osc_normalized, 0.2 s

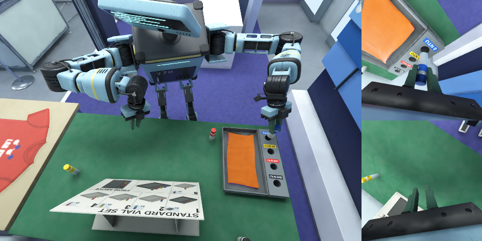R 453 -218 131, 16 -30 -94, -46 82 -34, 18. L 572 394 120, 46 13 -88, -27 96 0, 24. Base. Camera 880 -40 760, -55 4 -83, 14 99 -4

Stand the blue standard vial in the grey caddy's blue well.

[0.000, 0.000, 0.000, 0.000, 0.000, 0.000, 0.67, -0.002, 0.013, -0.045, -0.001, 0.000, -0.012, 0.69, 0.000, 0.000, 0.000]
